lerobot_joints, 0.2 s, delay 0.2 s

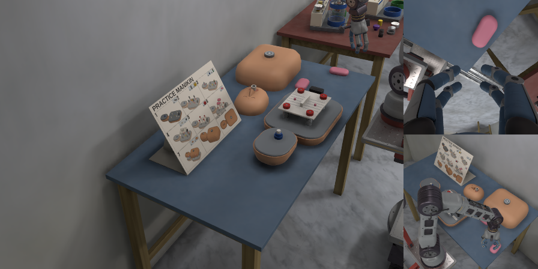R joints 34 4 125 -14 55 27, 596 -248 160, -15 -13 -98, 61 -79 1, 37, tips 18 -26 147, 18 27 147, -18 26 146, -18 -26 146. Torso joints 311. Base. Camera 129 1751 1108, 47 -65 -60, -83 -55 -5
{"j1.pos": 33.6, "j2.pos": 4.1, "j3.pos": 124.8, "j4.pos": -13.6, "j5.pos": 55.1, "j6.pos": 27.0, "grip.pos": 29, "thumb_x.pos": 18.3, "thumb_y.pos": -26.1, "thumb_z.pos": 146.5, "index_x.pos": 18.4, "index_y.pos": 27.0, "index_z.pos": 146.9, "middle_x.pos": -18.4, "middle_y.pos": 26.2, "middle_z.pos": 146.5, "ring_x.pos": -18.4, "ring_y.pos": -26.3, "ring_z.pos": 146.4, "t1.pos": 311.2, "forward.pos": 0.0, "left.pos": 0.0, "turn_left.pos": 0.0}

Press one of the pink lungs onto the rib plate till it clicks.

{"j1.pos": 33.6, "j2.pos": 4.1, "j3.pos": 124.8, "j4.pos": -13.7, "j5.pos": 55.1, "j6.pos": 27.1, "grip.pos": 29, "thumb_x.pos": 18.3, "thumb_y.pos": -26.0, "thumb_z.pos": 146.6, "index_x.pos": 18.4, "index_y.pos": 26.9, "index_z.pos": 146.9, "middle_x.pos": -18.4, "middle_y.pos": 25.8, "middle_z.pos": 146.5, "ring_x.pos": -18.4, "ring_y.pos": -25.9, "ring_z.pos": 146.4, "t1.pos": 311.2, "forward.pos": 0.0, "left.pos": -75.3, "turn_left.pos": 0.0}
